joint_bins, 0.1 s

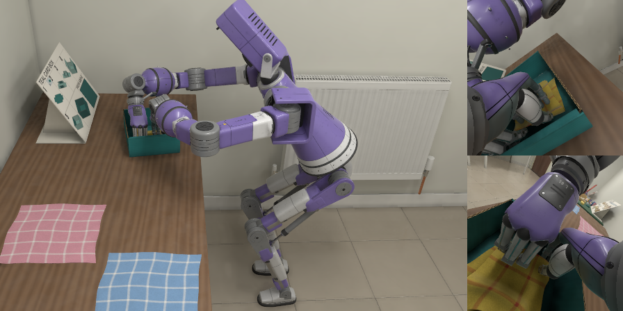R joints 110 18 -63 61 98 -84 -62, 602 -19 38, 0 0 -100, -17 99 0, 12, tips 15 35 124, 21 63 126, 4 61 125, -12 56 122. L joints 124 30 -91 95 100 -52 -20, 526 -30 41, 0 0 -100, -16 99 0, 17, tips 15 -31 125, 21 -63 126, 4 -63 125, -12 -63 122. Torso joints 270. Base. Camera 455 1676 1051, -11 -84 -54, -99 9 6

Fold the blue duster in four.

130 127 129 128 128 127 130 30 128 128 128 128 128 128 128 128 128 128 128 128 129 129 129 129 129 126 128 46 128 128 128 128 128 128 128 128 128 128 128 128 128 128 128 128
